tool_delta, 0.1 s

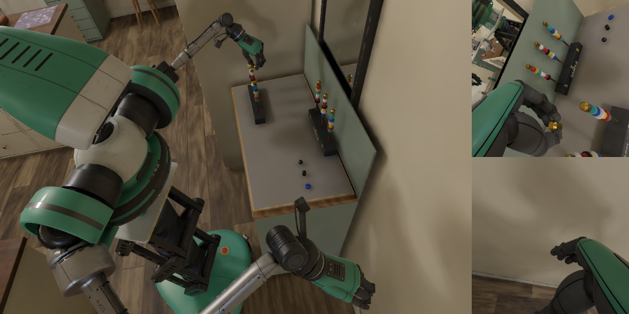R 117 707 182, 0 100 0, 97 0 -23, 96, tips 15 -12 123, 21 106 124, 4 106 125, -13 107 122, -28 104 102. L -28 779 1093, 10 99 13, -84 1 54, 9, tips 15 -33 124, 24 -56 126, 6 -58 125, -10 -42 56, -22 -42 51. Base. Camera 1865, -11 78 61, 99 14 0

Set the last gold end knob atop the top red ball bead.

R500500500 L463538507499500500491t501486496i498508497m500507497r500500500l500500500 B500500500
